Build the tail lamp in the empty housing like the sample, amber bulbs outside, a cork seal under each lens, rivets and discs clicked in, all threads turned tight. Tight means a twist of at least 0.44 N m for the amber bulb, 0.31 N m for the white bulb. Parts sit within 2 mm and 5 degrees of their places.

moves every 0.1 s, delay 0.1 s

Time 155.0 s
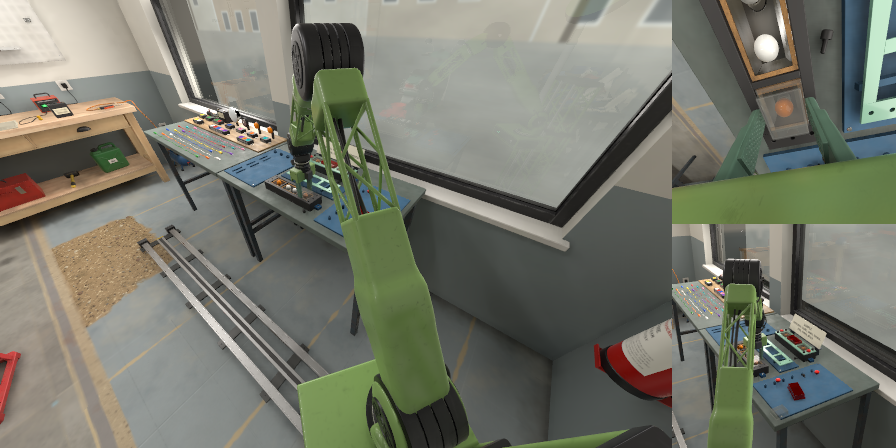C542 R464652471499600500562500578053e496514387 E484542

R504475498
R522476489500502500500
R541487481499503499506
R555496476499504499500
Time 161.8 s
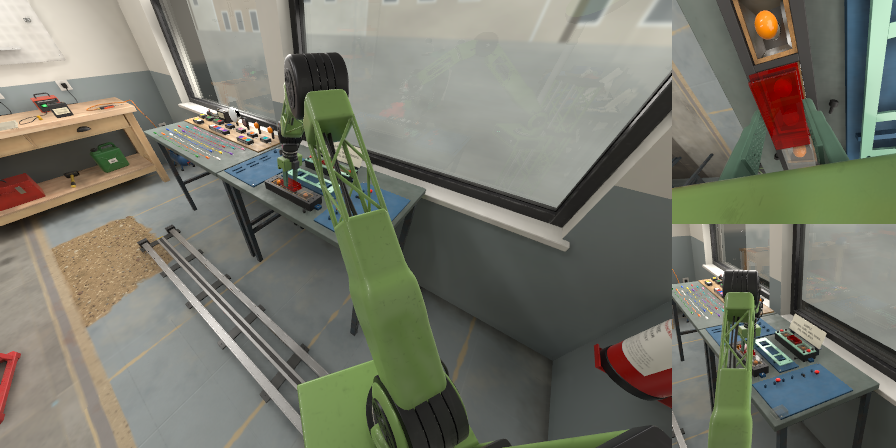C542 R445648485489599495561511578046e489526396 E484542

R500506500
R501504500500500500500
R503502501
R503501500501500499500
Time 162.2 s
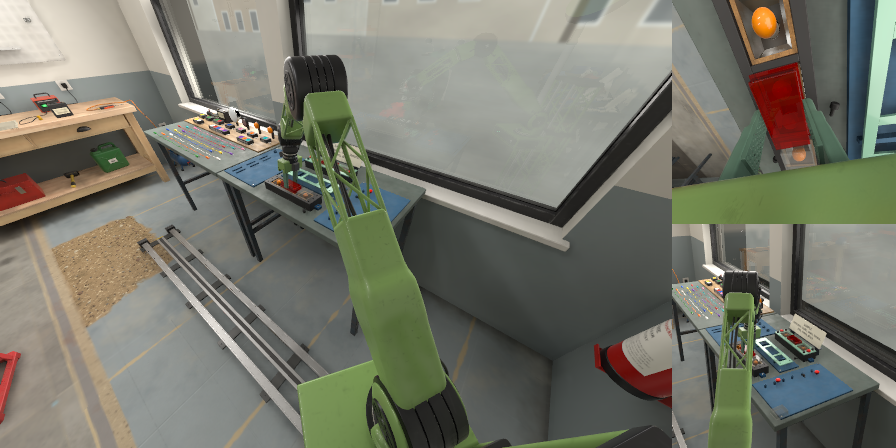C542 R446650485490599495561510579046e489527397 E484542

R502501500501500497500
R501502500502500495500
R501503500502500494500
R500503500503500494500
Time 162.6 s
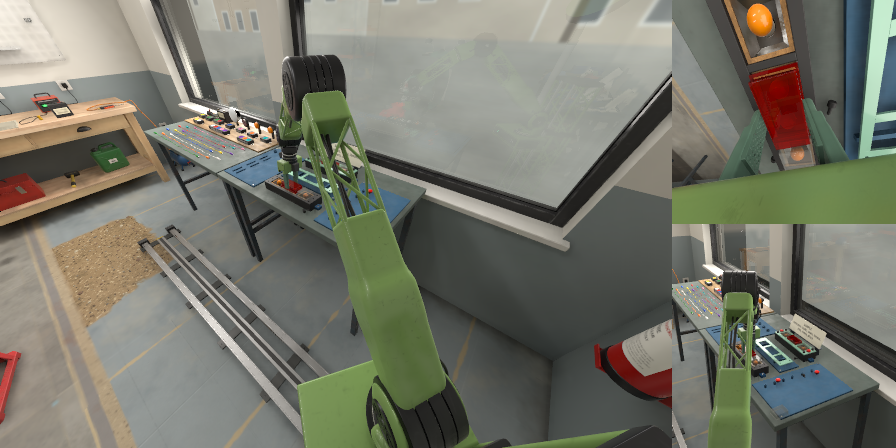C542 R446651485495600497561506579046e488527396 E484542

R500503500502500495500
R499502500501500497500
R499502500500500499510
R499501500500500500507
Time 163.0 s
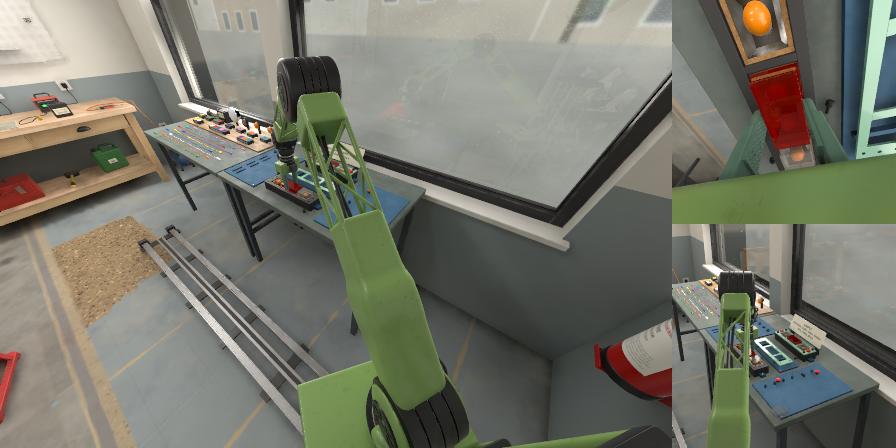C542 R446652485501600499562500579051e485528396 E484542

R500500500
hold
hold
hold
R500493500
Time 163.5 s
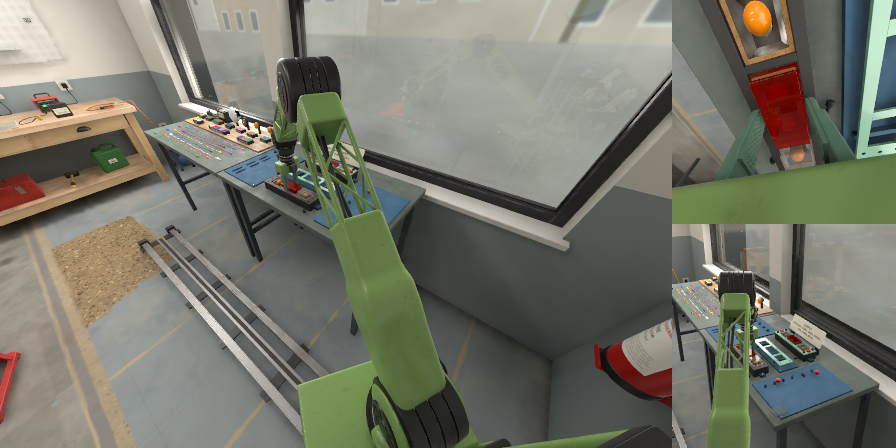C542 R446652485500600499562500579054e485528396 E484542

R501484498500501500500
R508477491500504499500
R517477482500508499506
R529485469499514500500
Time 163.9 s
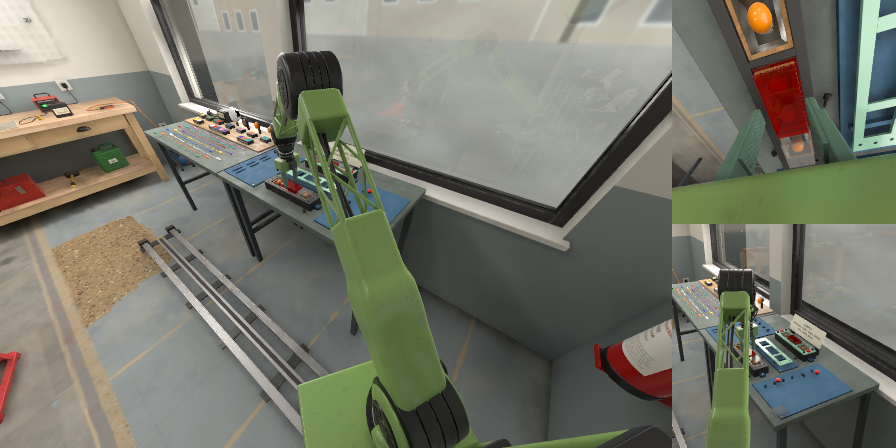C542 R447646484501600499564500577054e487524393 E484542

R539496458499519500500
R543502454499522499500
R543503453499522499500
R543504453499522499500
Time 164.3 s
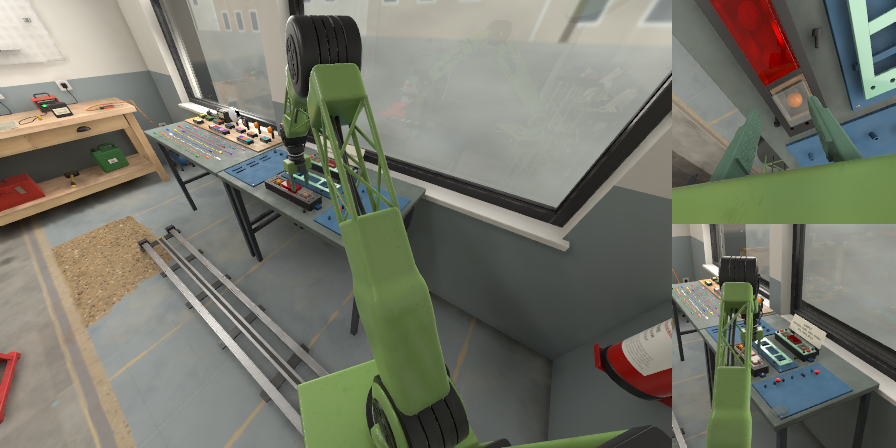C542 R462643468501600499581500558060e495510383 E484542

R543503453499522499500
R544503453499523499500
R544503454499523499500
R543503454500523499500
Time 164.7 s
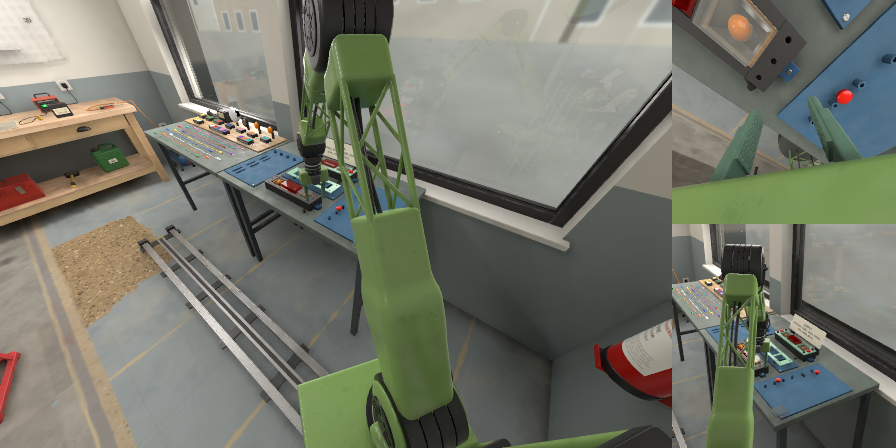C542 R481645447501600498596500528060e506499372 E484542

R543503454500523500500
R543503453500524500500
R543503454500524499500
R543503454500525499500
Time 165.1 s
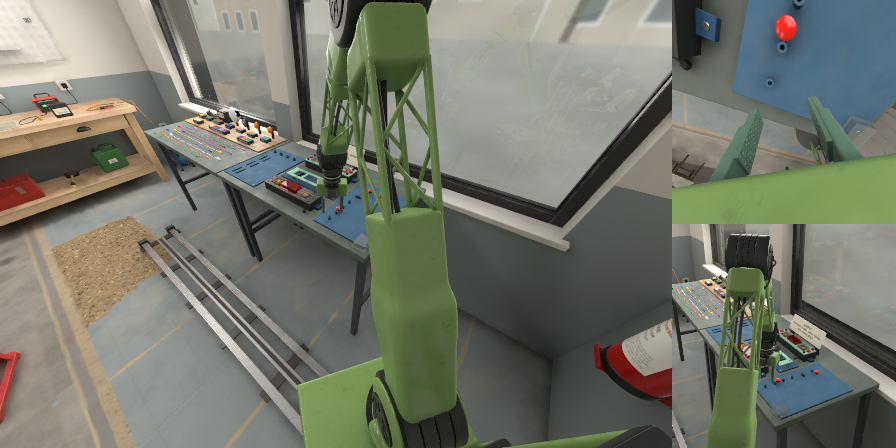C542 R500646427500600498600500493060e516490362 E484542

R543503455500525500500
R540502457500523500500
R535502462500521499500
R526502472500516499500
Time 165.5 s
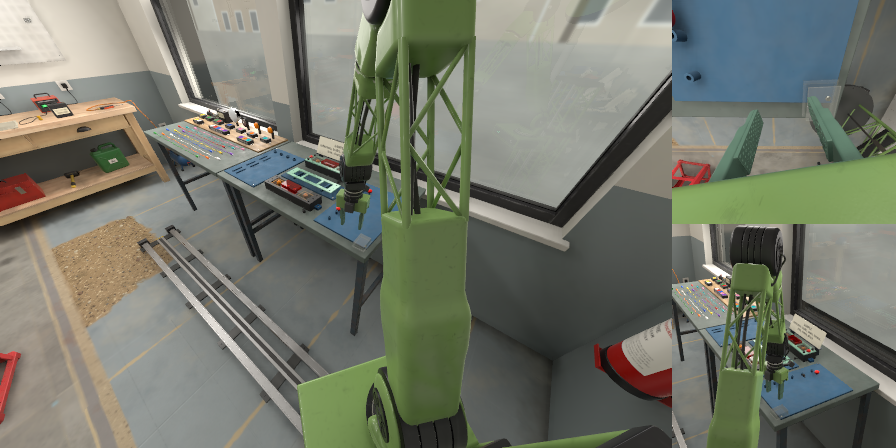C542 R518647408500600499591500458060e527483353 E484542

R517502482500511500500
R508501491
hold
R500500500500500499500
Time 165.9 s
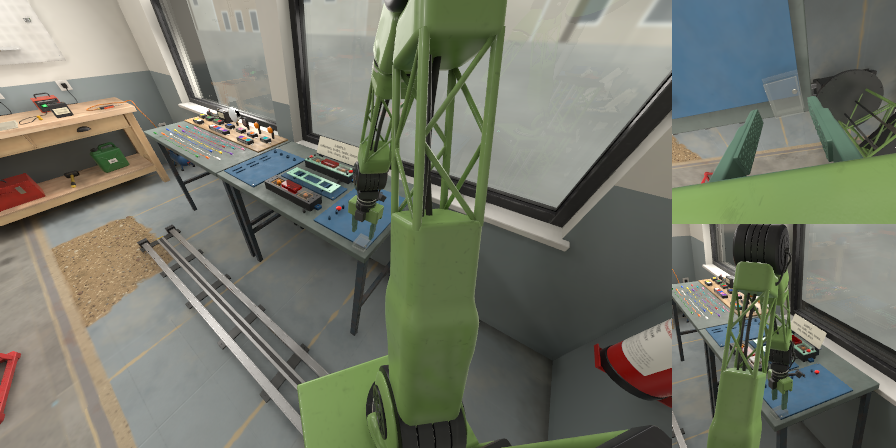C542 R526648399500600499582500443060e531481349 E484542

hold
hold
R500508501
R500516501
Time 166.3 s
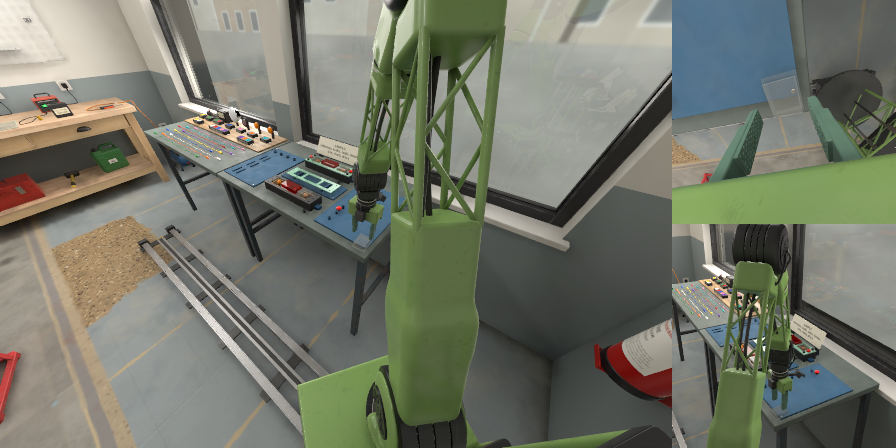C542 R526648399500600499582499442060e531481349 E484542

R501521501
R501520500501500500500
R500518500
R500513500
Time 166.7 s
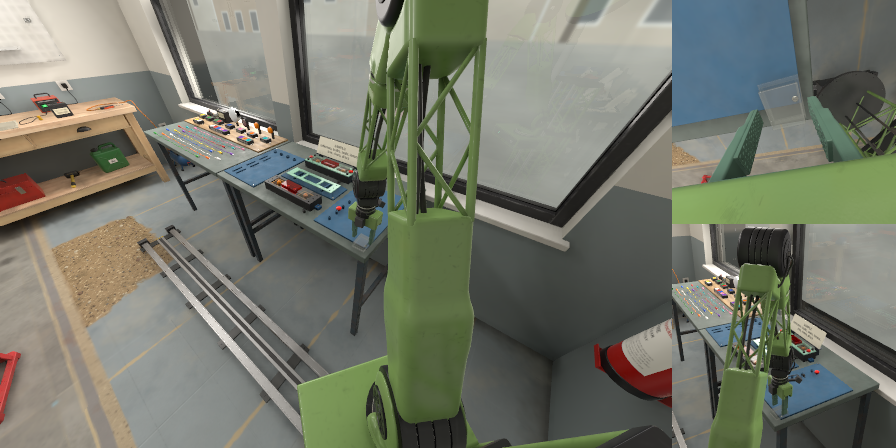C542 R526656399500600500582500442060e530485357 E484542

R500507500
hold
hold
R500499500500500500479
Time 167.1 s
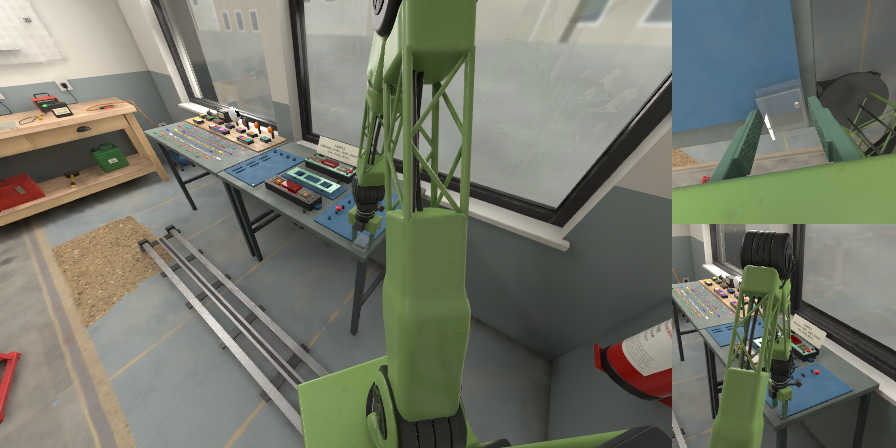C542 R526659399500600500582500443060e530487360 E484542

hold
hold
hold
hold
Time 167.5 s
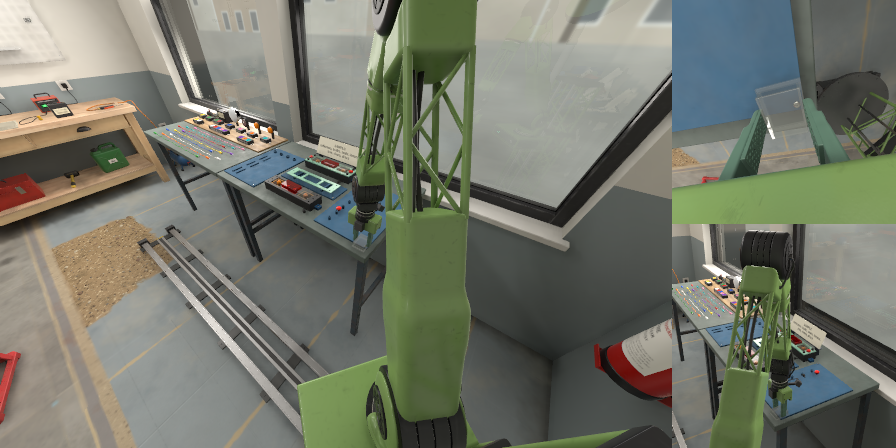C542 R526659399500600500582500442047e530487360 E484542

hold
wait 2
R498489503500499500500
R493479508500496500500
R478479522500489501500
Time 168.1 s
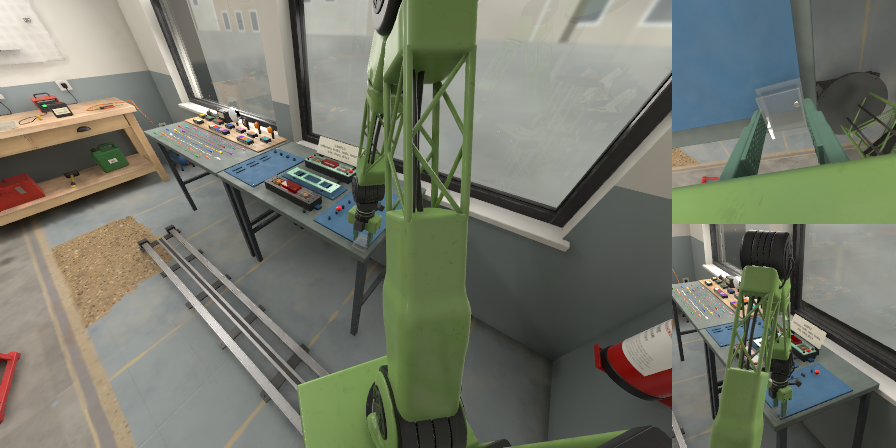C542 R526658399501600500582499443046e530486358 E484542

R463488538499482501500
R455492546499479501490
R455491545499479501500
R455490545500479502500
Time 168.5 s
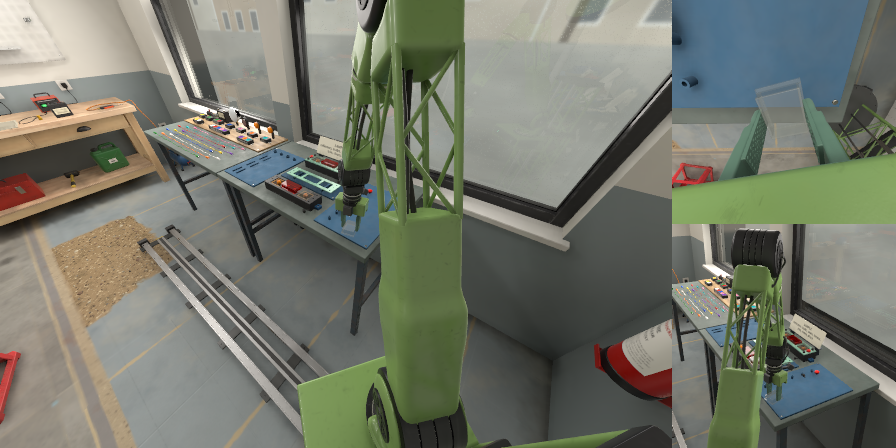C542 R510650416500600498594500467046e521488360 E484542

R455491546500479502500
R455491546500480502500
R455491546500481502500
R455491545500481503500
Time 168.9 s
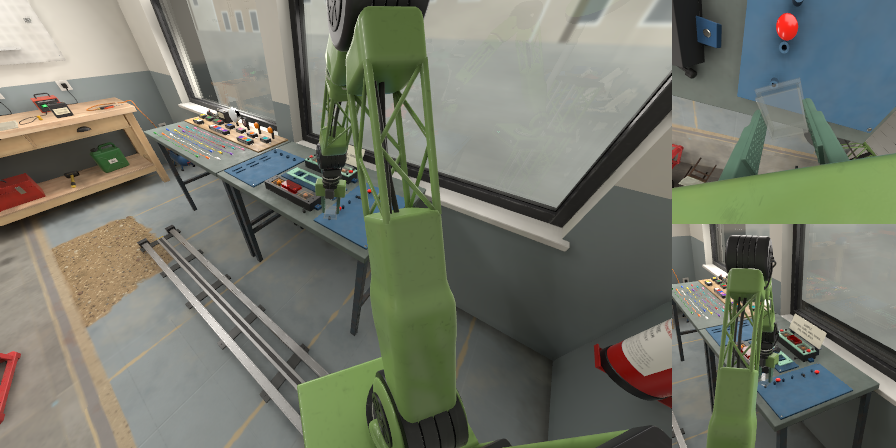C542 R493647433498600497600501493046e513493366 E484542

R455491545500481503500
R455491545500481503500
R455491545500481503500
R456491546501481503500
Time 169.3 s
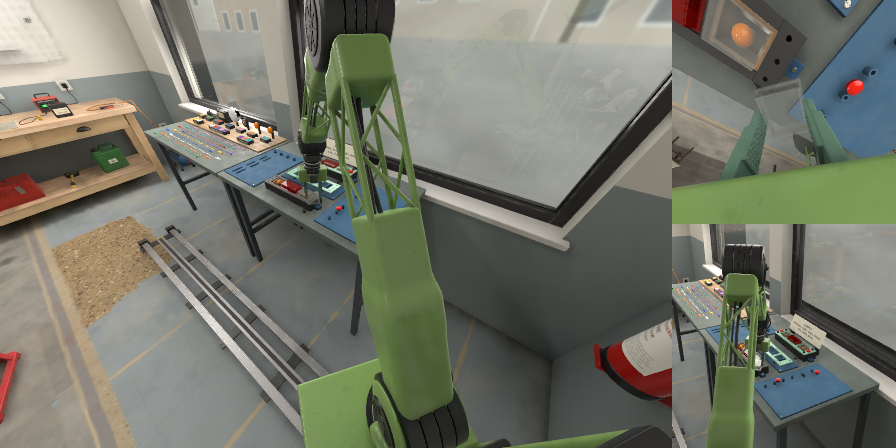C542 R474642452496600496597505522046e504501375 E484542

R455491546501481503500
R455491545502481504500
R455492546502482504500
R455491546502482504500
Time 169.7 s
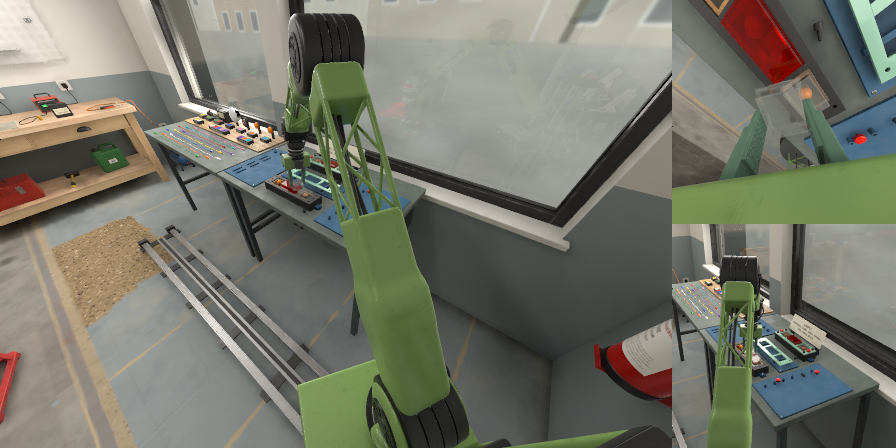C542 R454638472493600495587509549046e494513385 E484542

R456492546503482504500
R458495544504482504500
R461500539504484504500
R472515528503489503500
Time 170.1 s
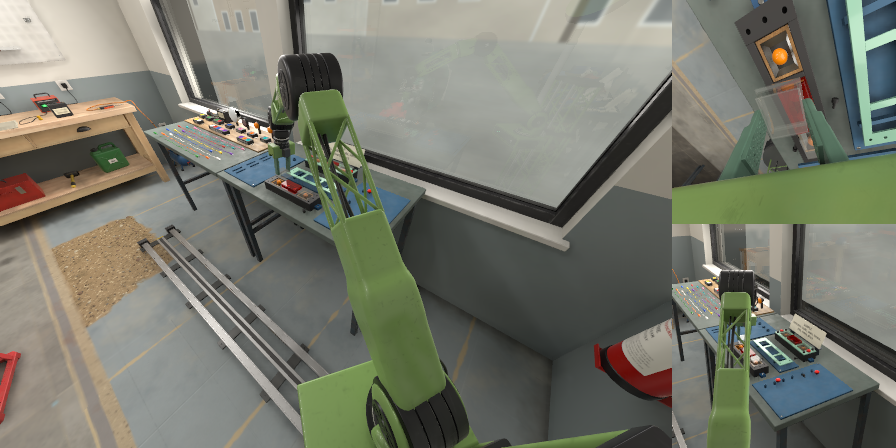C542 R435634491489599496570511571046e485528396 E484542

R486527516502494502500
R495528507
R499522502
R500511499
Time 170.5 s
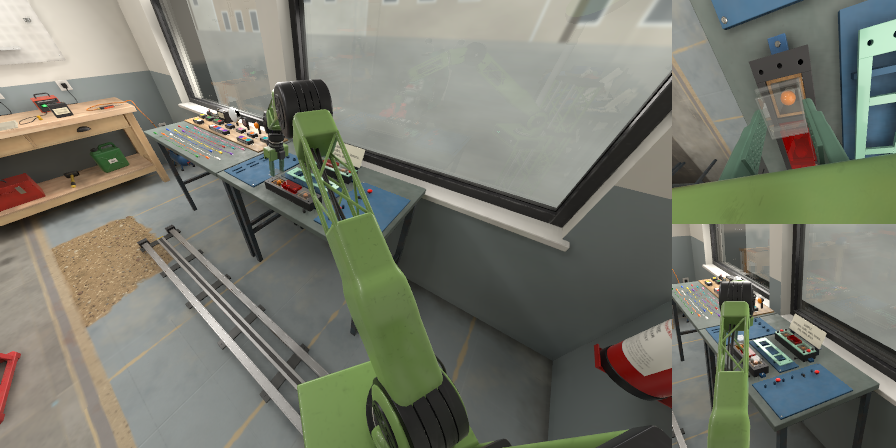C542 R427643500487599497561511579046e480540403 E484542

hold
hold
hold
R500501500
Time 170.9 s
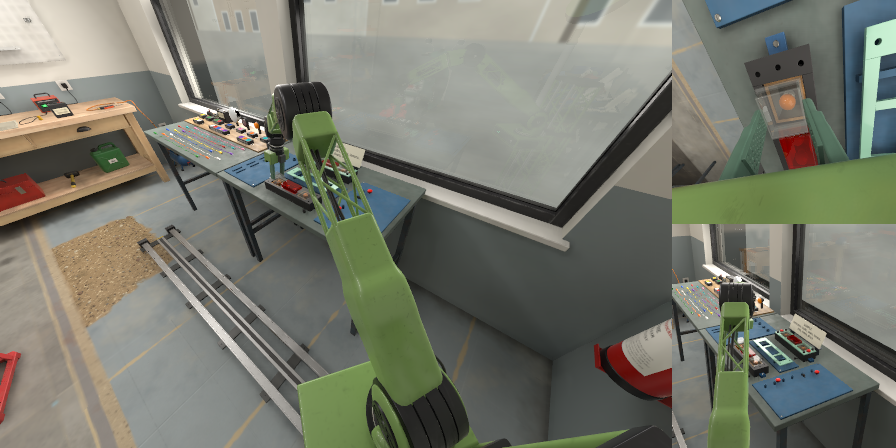C542 R427646499487599497561511578046e480541404 E484542

R500503500
R501505500
R501506500
R500506500
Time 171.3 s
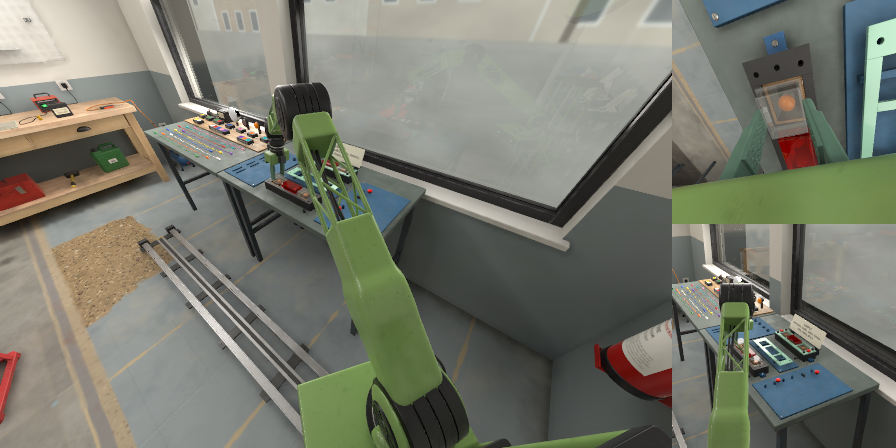C542 R427648500487599497561511578046e480541404 E484542

R500506500
R501504500
R502502500
R503501500
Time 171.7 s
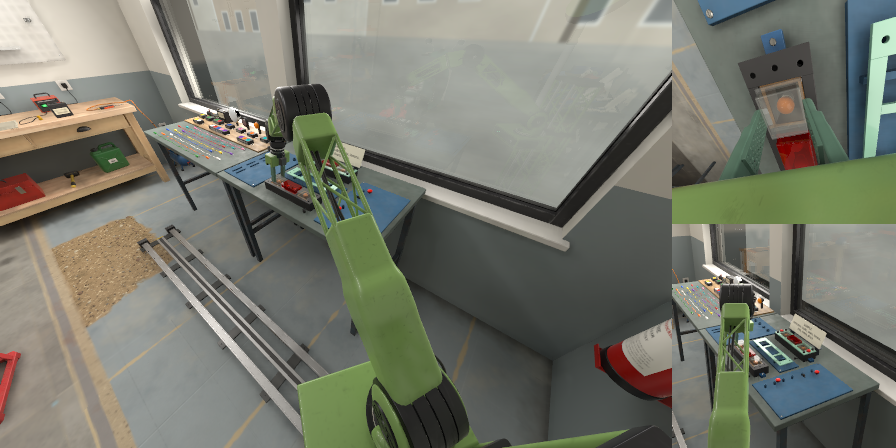C542 R428650499487599497561511578046e480542404 E484542

R502501501501500498500
R502501500502500495500
R501502500502500492500
R500502500501500492500
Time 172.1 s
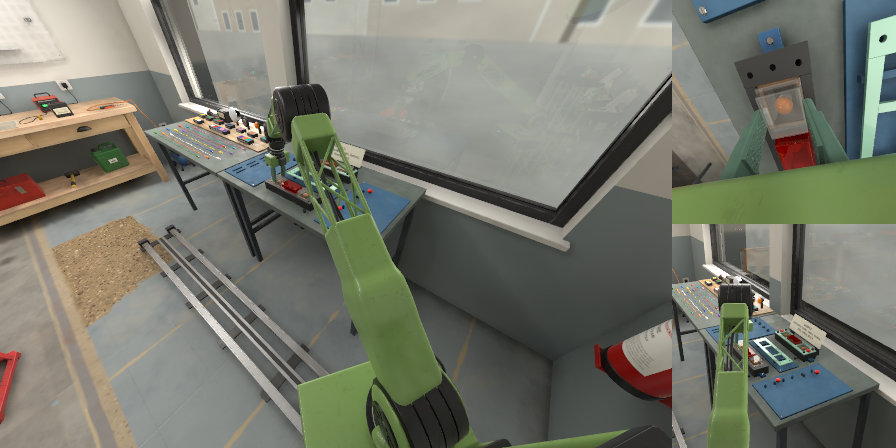C542 R428650500493600499562505579046e478542404 E484542

R500503500501500493500
R500502500501500496500
R500501500
R500501500500500499510
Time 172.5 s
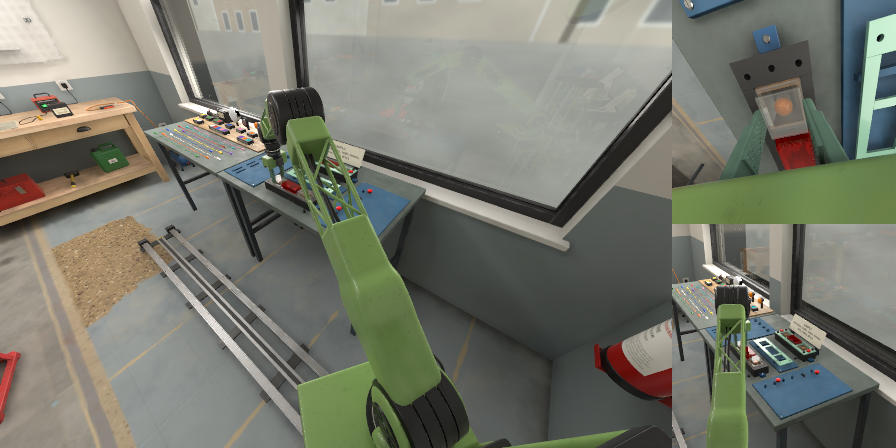C542 R428651500500600500562500579046e475544404 E484542

R500501500500500500507
R500501500500500500500
R500500500
hold
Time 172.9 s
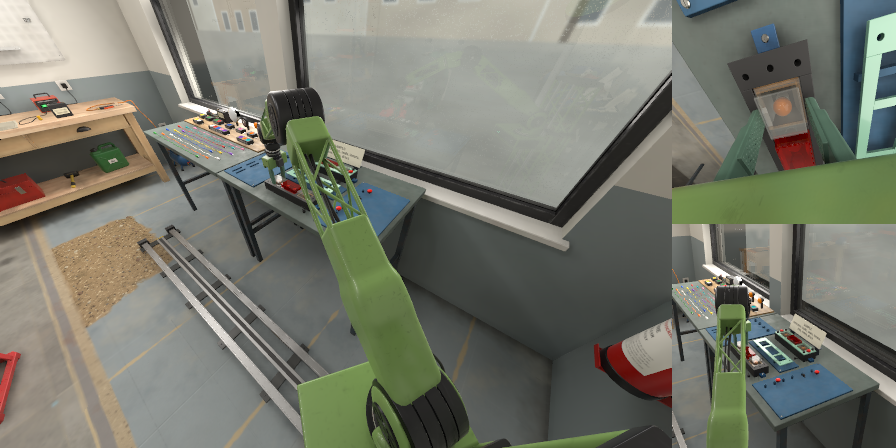C542 R428652500500600500562500579053e475544404 E484542

hold
hold
R499489500
R502479501
R516475505
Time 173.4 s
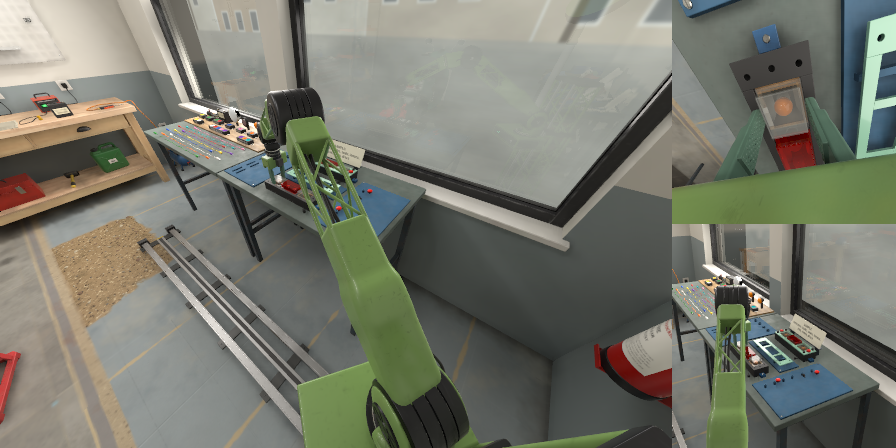C542 R428649500500600500562500579053e475542403 E484542

R532481511499500500540
R545491516499500500540
R552499518500500500540
R556502520500500500536
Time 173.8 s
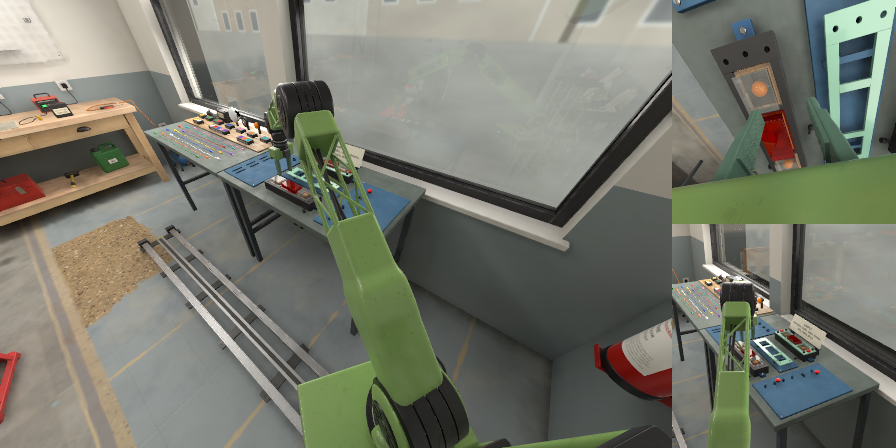C542 R440642504500600500562500579061e483540404 E484542

R556502520
R550505518
R542507515
R525509509
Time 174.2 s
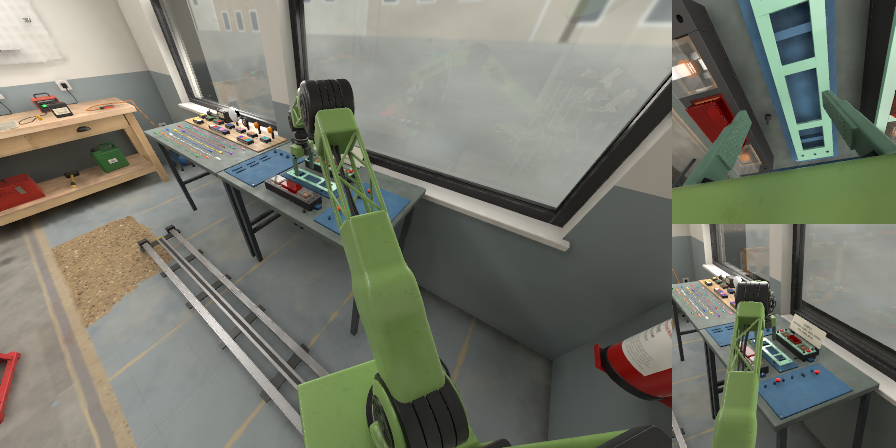C542 R463643512500600499562501579097e496540409 E484542

R509510504
R500506500
hold
R500500500
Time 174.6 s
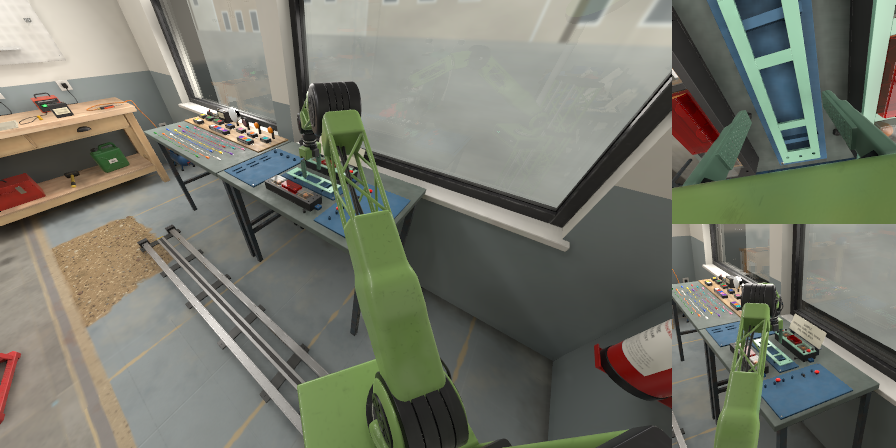C542 R469647514500600499562501579097e499542411 E484542

hold
R500501500
R500504500
R500510500
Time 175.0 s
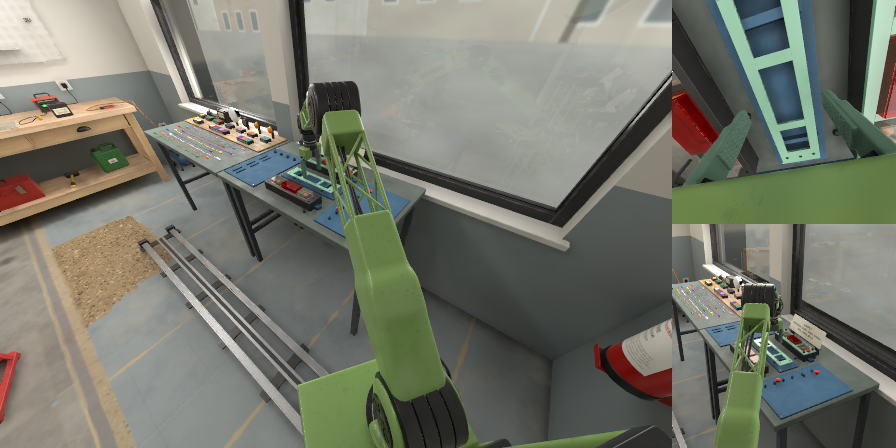C542 R469647515500600500562500579097e499542412 E484542

R499515500
R499516500
R500516500
R500515500
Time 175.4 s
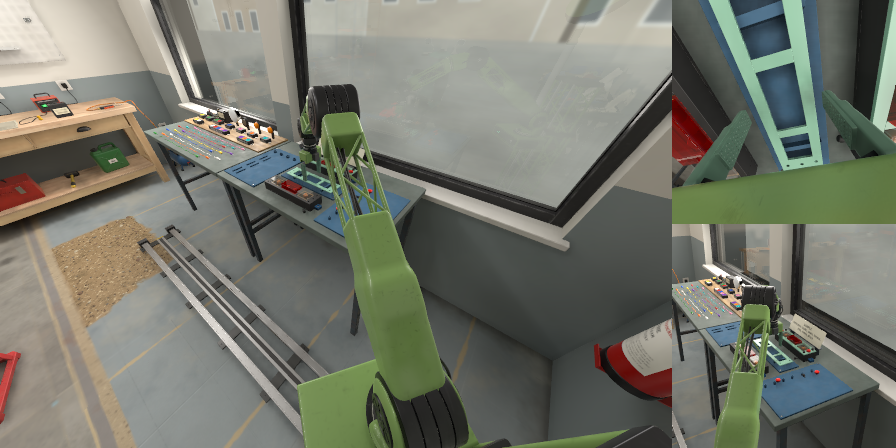C542 R469653515500600500562500579097e499544413 E484542

R500511500
R500507500
R500504500
R500503500
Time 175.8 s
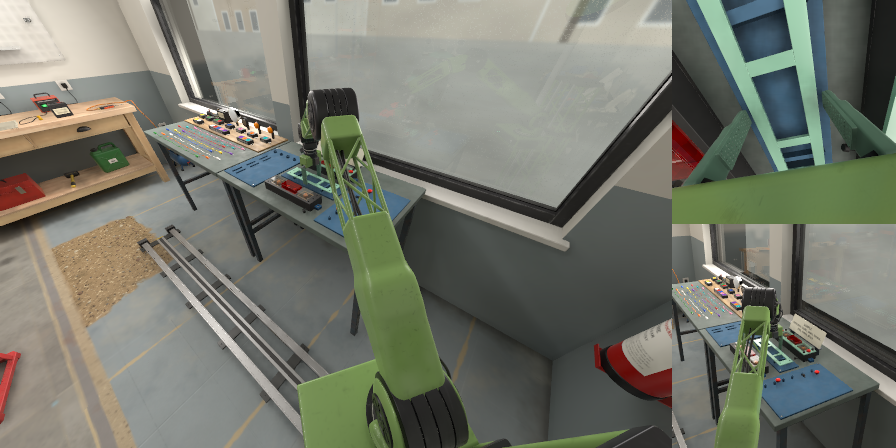C542 R469657515500600500562500579097e498546414 E484542

R500502500
hold
R500500500500501500478
hold
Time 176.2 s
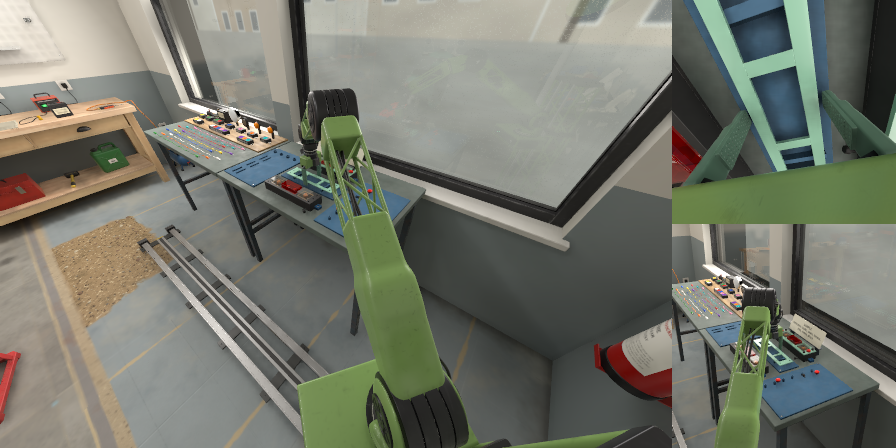C542 R469658515500600500562500579097e498546414 E484542

hold
hold
hold
hold
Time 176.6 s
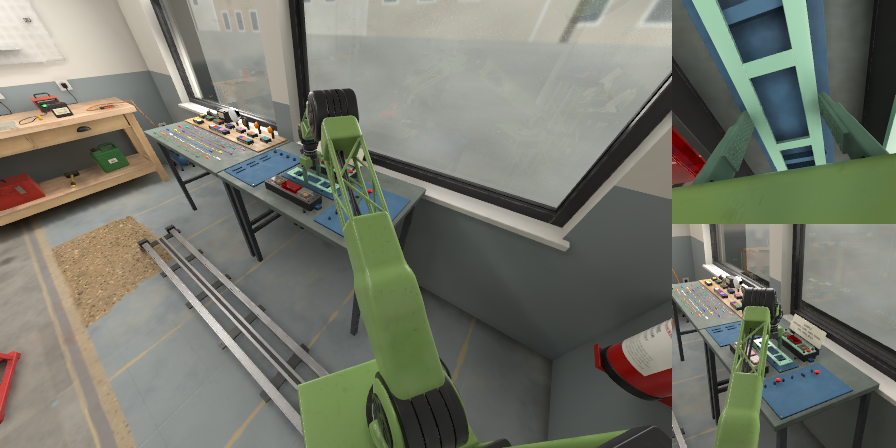C542 R469658515500600500562500578083e498546414 E484542

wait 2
R500494500
R500487500
R500479500
R499476498
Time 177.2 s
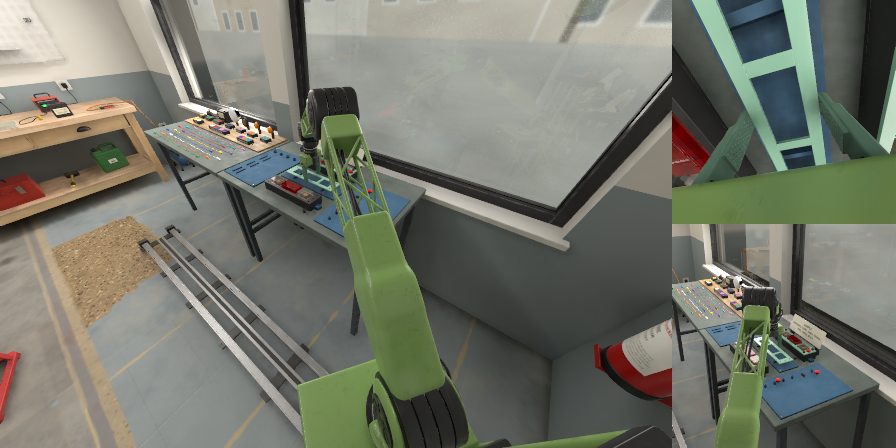C542 R469655515500600500562500578083e498545413 E484542

R491472488501500499500
R482471477502500498500
R472480465502500497500
R467492458502500497500
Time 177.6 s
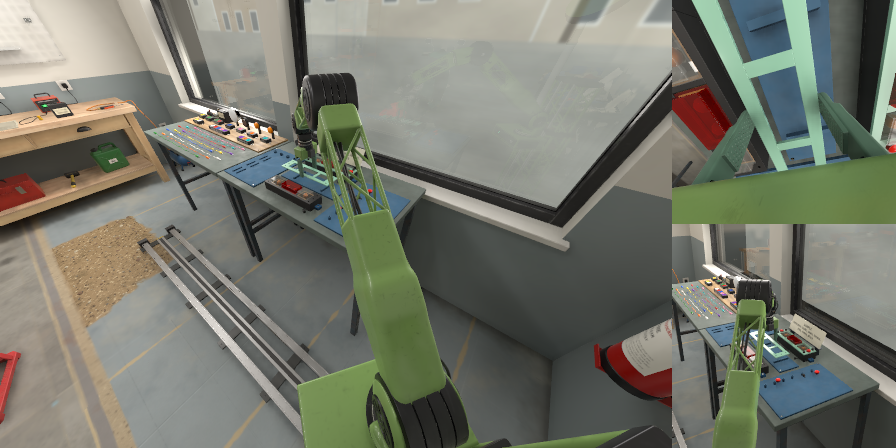C542 R462643506502600502562497578083e494533404 E484542

R463497454503500498500
R465497455503499498500
R473502465502499499500
R483506478
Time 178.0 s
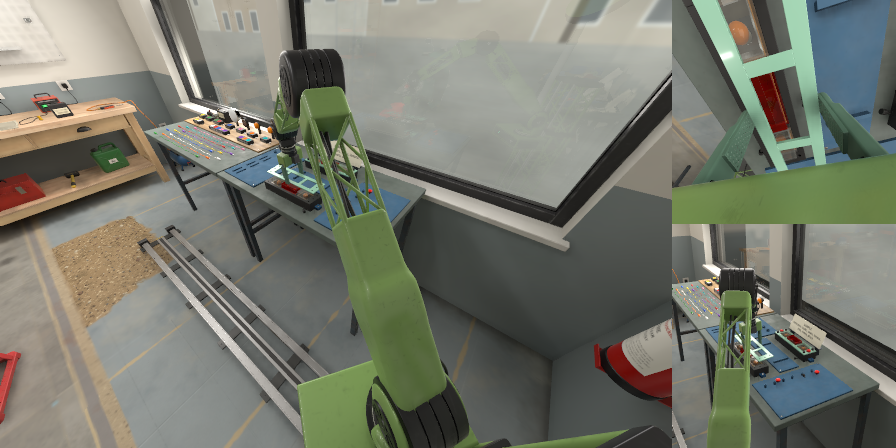C542 R449642489505600506562492578083e487524394 E484542

R493507490500500500500
R497505497
R500504500
R500503501
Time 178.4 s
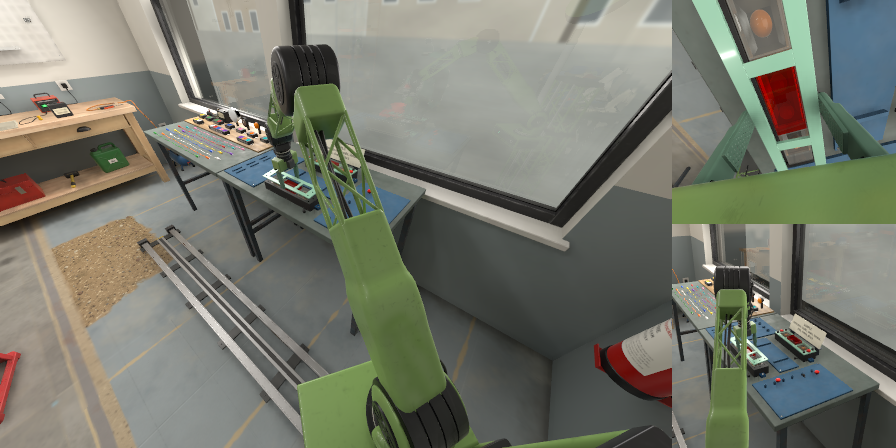C542 R446645485505600507562491578083e484523391 E484542

hold
hold
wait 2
R500502500501501499500
R501504499502501498500
